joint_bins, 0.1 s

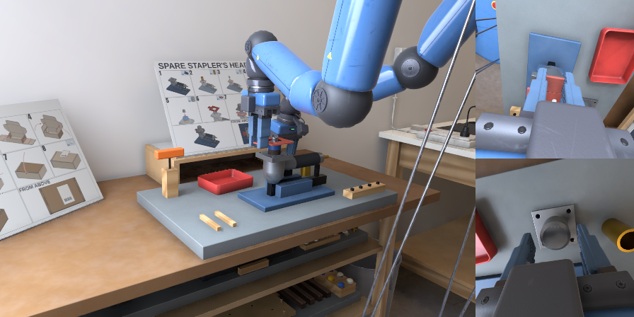R joints -19 25 59 -4 -74 22, 595 -51 89, 20 0 -98, -3 -100 0, 60. L joints -12 7 104 0 -111 100, 465 135 191, 0 0 -100, 100 -2 0, 23. Torso joints 845. Base. Camera -310 746 419, 79 -56 -27, -57 -82 2

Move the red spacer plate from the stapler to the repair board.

126 126 135 128 123 129 162 130 127 135 128 124 126 0 128 128 128 128
